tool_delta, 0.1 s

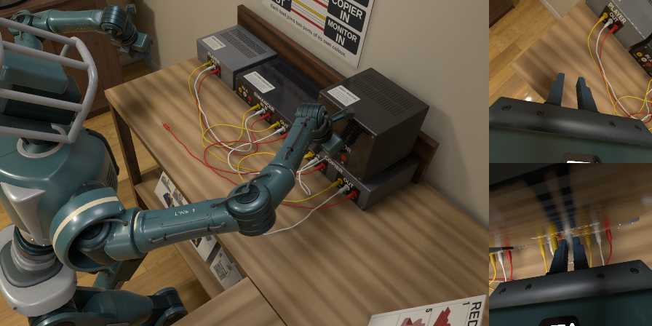R 253 858 837, 41 87 29, 57 1 -82, 11. L -303 789 1181, 18 86 47, 93 0 -36, 23. Base. Camera 993, 1 73 68, 100 -2 0

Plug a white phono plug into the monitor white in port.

R499500499500500500515 L500500500 B500500500
